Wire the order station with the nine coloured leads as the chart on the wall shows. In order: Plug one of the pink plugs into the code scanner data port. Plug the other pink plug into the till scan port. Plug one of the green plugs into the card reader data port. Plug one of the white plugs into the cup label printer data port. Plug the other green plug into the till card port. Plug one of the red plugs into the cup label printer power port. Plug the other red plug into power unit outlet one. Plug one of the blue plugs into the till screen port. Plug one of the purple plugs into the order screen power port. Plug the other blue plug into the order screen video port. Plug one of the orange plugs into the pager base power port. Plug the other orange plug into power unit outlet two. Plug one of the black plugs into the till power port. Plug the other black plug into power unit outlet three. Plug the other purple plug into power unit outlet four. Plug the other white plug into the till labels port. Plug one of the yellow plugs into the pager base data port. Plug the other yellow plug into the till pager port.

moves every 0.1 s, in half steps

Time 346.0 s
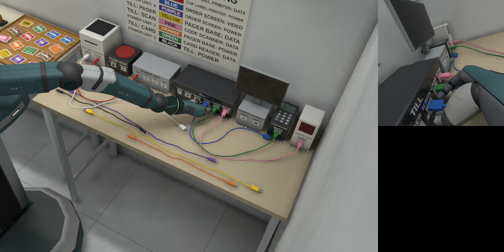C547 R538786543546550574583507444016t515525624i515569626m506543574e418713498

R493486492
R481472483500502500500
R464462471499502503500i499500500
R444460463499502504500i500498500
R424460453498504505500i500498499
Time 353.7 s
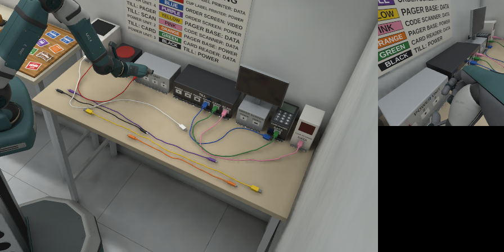C547 R472765567503569572598510486021t517520607i517569608m506543574e411648508

R599526428490516497500t501509500i500495500
R599524428490514497500t499500499i500496498m500500499
R601524427490514497500t500497500i500497500m501500500
R601524427490514497500t500500499i500499500
R599524428491512499500t501503500m500500501
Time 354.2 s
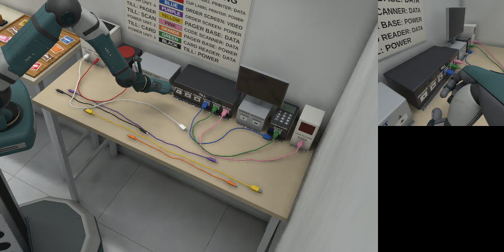C547 R498772549514575565596506472014t517524607i518564608m507543574e424656501

R599524428489512500500
R599524428489510500500t500503499i501497499m499500500
R599524428489510500500t501509497i502491496m500500497
R599526428491508499500t500502499i500498499m500500499
R598526429491508499500t500500501i499503501m500500501
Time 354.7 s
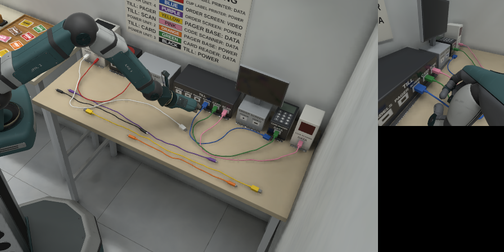C547 R525779531519581556593504463003t518533604i519558605m506543573e436668494

R598524429491508499500
R596522429491506499500
R591522433492506501500
R582520438492504501500
R571518449494504500500
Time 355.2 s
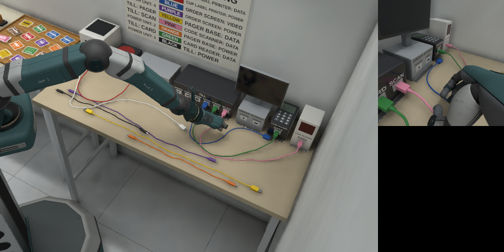C547 R549785514521585548591502458009t518530606i518564608m506543575e445684486

R552520462496502499500
R537522472496500499500
R520514484497500499500
hold
hold
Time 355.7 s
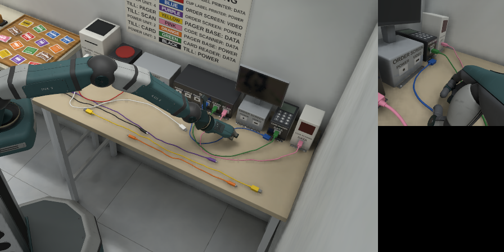C547 R558790507521587545590500457009t518530606i518564608m506543575e448694483

R499500498
hold
hold
hold
R501502502
hold
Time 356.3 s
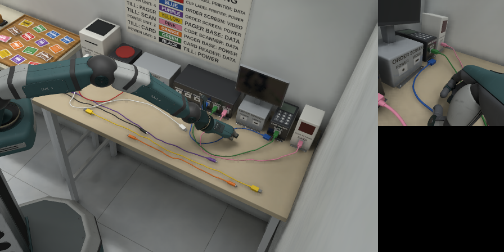C547 R558790507521587545590500457009t518530606i518564608m506543575e448695483

hold
hold
R510502516500498500500
R518508532500496500500
R523516541500494500500
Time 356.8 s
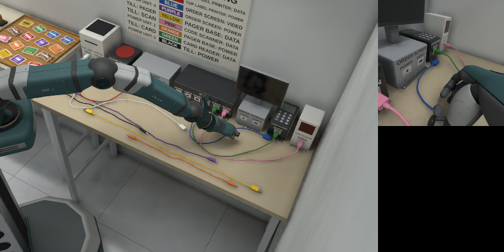C547 R559790510521587545591500458009t518530606i518564608m506543575e449698485

R523520541
R516522526
R507522512499498498500
R501520504
R500516500
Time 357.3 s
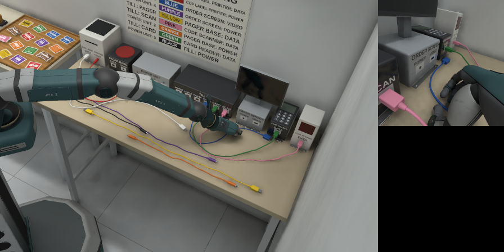C547 R563796517519587546592500461009t518530606i518564608m506543575e449710487

R500512500
hold
hold
Rt499505501i500496501
hold
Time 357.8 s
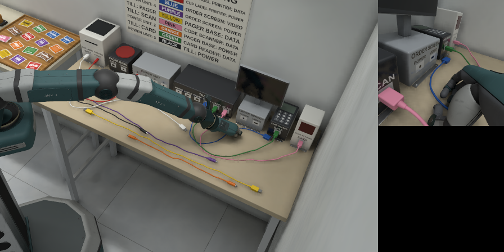C547 R563797517520587546592500461006t518532606i518562608m506543575e449711487

Ri500496500
Ri501495500
Ri501495500
Rt499501500
Rt499496500i500495500
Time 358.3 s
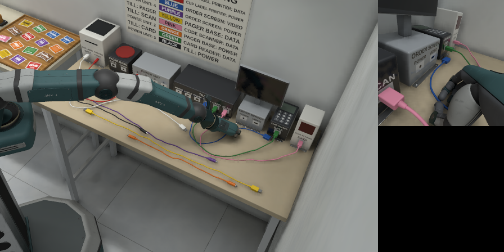C547 R563797517520587546592500461000t518535606i519556608m506543575e449711487

Ri500495500
hold
Ri501496500
Ri501496500
Ri501496499
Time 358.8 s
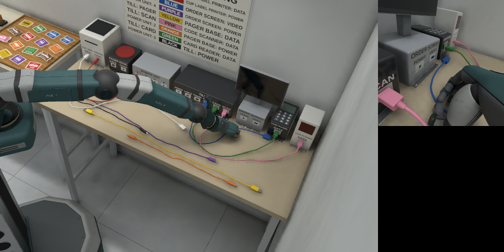C547 R564797517520587546592500461000t518533605i520550608m506543575e449711487

Rt500501500i500499499m500501499
Rt500505499i500496497m500500497
R498506501t500508498i501494496
Rt500508498i501493496m500500497
Rt500508497m500500497
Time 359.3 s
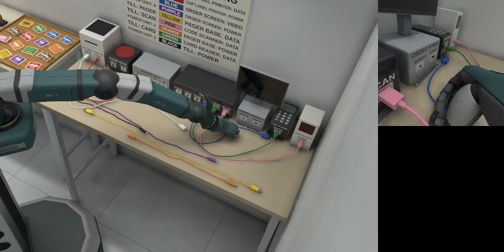C547 R563797517520587546592500461000t518536605i520549607m506543571e449711487

Ri502492495m500500497
Rt500508497m500500497
Rm500500497
Rm500500497
R499504498m500500497
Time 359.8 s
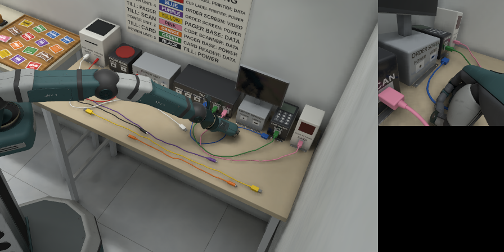C547 R563797517520587546592500461000t518536605i520549607m506544567e449711487

R500488494i502492494m500500497
R499474485
R497470469497502499500i502492495m500501498
R496476455496502499500t500505498i501495496m500501498
R498484448496502499500t500504499i501495497
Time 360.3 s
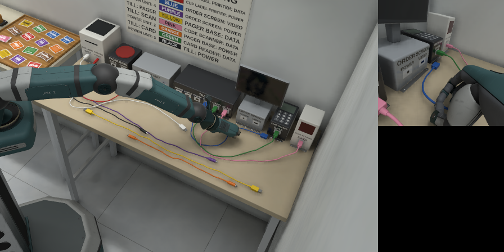C547 R563791509521588544591498460000t518536606i520549608m506545563e449703484

R498488448494502500500m500501500
R495488446494502500500
R497486446496504499500m500500501
R497490446498506501500
R497494444503510501500
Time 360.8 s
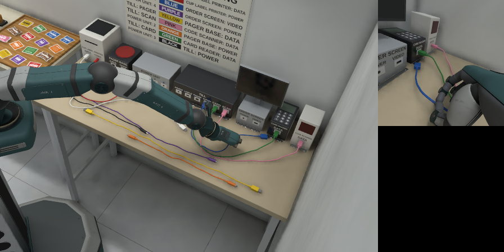C547 R562788494523589540590497456000t519536606i521548608m506545564e449697478

R497498444507516502500
R499498443511520500500
R499498443513522500500
R498500441513522502500
R497502444515522501500
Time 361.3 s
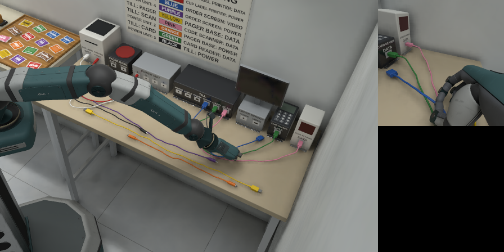C547 R562788480530584545580504440000t518536606i521548608m506545564e449694472

R499502445515524499500
R503504454519524500500
R504506464522526501500
R508508480525526499500
R511510494525526497500
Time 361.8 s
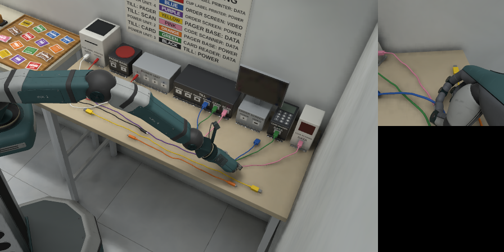C547 R563789471541576551565515426000t518536606i521548608m506545564e449695467

R513512502526526497500t500505498i500495496
R512514504525524499500
R512518504523520500500t500506497i500494495m500500499
R510522503516516498500t500505498i501495496
R505516502510510498500t500506497i501494495
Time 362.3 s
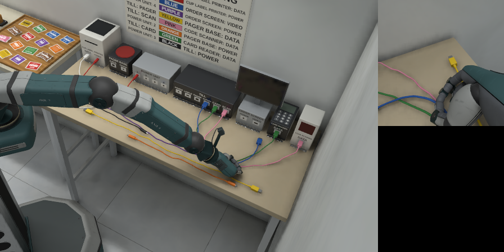C547 R567793472553563557550531419000t518537606i520547606m506545563e450702468

Rt500504498i500497498
Rt500504498i501496497
Rt500505498i501495497
Rt501506497i502494496
Rt501507497i501497497
Rt501508496i501496496
R500498500
